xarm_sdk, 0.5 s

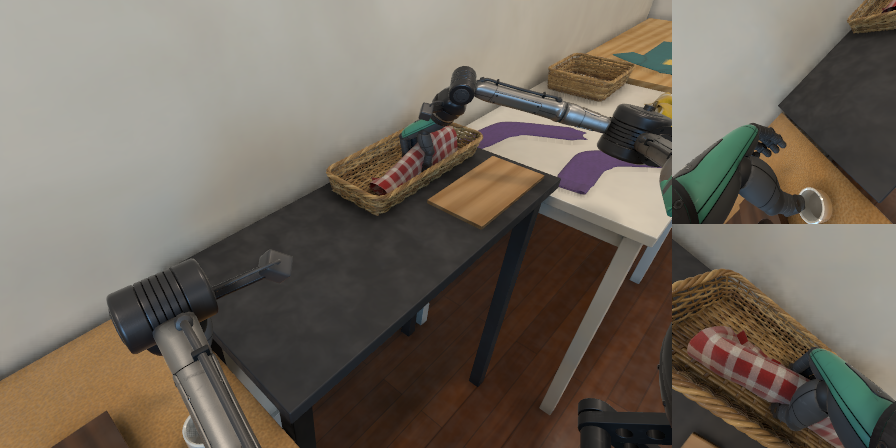R 579 -466 865, -13 8 -99, 93 -33 -15, 13, tips 15 26 125, 21 55 127, 4 52 126, -13 48 122, -28 65 109. L 675 194 949, 0 0 -100, -82 57 -1, 72, tips 15 -3 125, 21 -91 125, 4 -90 125, -12 -91 122, -28 -92 108. Base. Camera 378 420 1396, 33 -71 -61, -91 -41 -2
right.set_servo_cartesian([578.8, -465.7, 865.1, -171.2, -1.8, 70.4])
right.set_gripper_position(113)
right.move_thumb(14.6, 25.9, 124.6)
right.move_index(21.0, 55.4, 126.5)
right.move_middle(3.8, 51.9, 125.6)
right.move_ring(-12.6, 48.2, 122.3)
right.move_little(-28.0, 65.2, 108.8)
left.set_servo_cartesian([675.3, 194.5, 948.5, -179.6, -0.1, -124.7])
left.set_gripper_position(639)
left.move_thumb(15.2, -3.1, 124.6)
left.move_index(20.7, -90.5, 125.4)
left.move_middle(4.0, -90.1, 125.3)
left.move_ring(-12.4, -90.8, 121.8)
left.move_little(-28.0, -92.2, 108.1)
base.move(0.0, 0.0, 0.0)

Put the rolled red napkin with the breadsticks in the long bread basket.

right.set_servo_cartesian([588.4, -470.0, 866.6, -172.2, -1.4, 70.4])
right.set_gripper_position(648)
right.move_thumb(15.4, 3.4, 124.9)
right.move_index(20.4, 95.1, 124.1)
right.move_middle(4.7, 92.2, 124.5)
right.move_ring(-12.8, 90.9, 121.4)
right.move_little(-28.3, 91.7, 108.1)
left.set_servo_cartesian([675.3, 194.3, 948.8, -179.6, -0.1, -124.7])
left.set_gripper_position(637)
left.move_thumb(15.3, -2.7, 124.6)
left.move_index(20.6, -90.7, 125.1)
left.move_middle(4.0, -90.2, 125.2)
left.move_ring(-12.3, -90.9, 121.8)
left.move_little(-27.9, -92.6, 108.5)
base.move(0.1, 0.0, 0.0)
